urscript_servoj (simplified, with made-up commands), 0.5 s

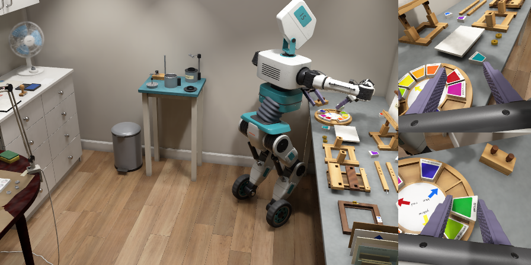R joints 82 68 -93 104 -56 64 -85, 412 -199 832, -8 64 -76, 96 26 12, 47. L joints 64 26 -90 128 -118 31 3, 227 -170 881, -16 -89 -43, -98 17 0, 70. Torso joints 275. Base. Camera -1853 -1883 1958, 49 74 -45, 84 -55 1
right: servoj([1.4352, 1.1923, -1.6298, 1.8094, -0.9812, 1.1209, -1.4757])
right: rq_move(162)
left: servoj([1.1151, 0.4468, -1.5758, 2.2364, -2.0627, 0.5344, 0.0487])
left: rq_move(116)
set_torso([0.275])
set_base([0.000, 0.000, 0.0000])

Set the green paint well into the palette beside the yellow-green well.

right: servoj([1.3892, 1.1783, -1.6405, 1.7907, -0.9930, 1.0878, -1.5160])
right: rq_move(181)
left: servoj([1.1145, 0.4467, -1.5757, 2.2370, -2.0637, 0.5348, 0.0494])
set_base([0.000, 0.000, -0.0001])
